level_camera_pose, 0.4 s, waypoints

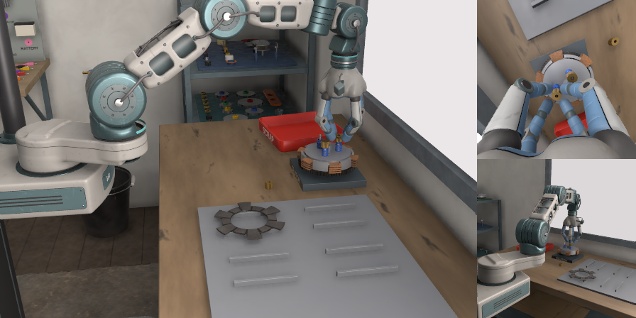R 231 468 1198, 0 100 0, -51 0 86, 26, tips 0 -23 157, 23 0 158, 0 22 157, -23 0 158. Base. Camera 582, -1 41 91, 100 2 0
R558617550500600500449500586026t500500500i500500500m500500500r500500500 B500500500

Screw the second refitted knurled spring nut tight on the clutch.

R558618549500600500400500510026t500501500
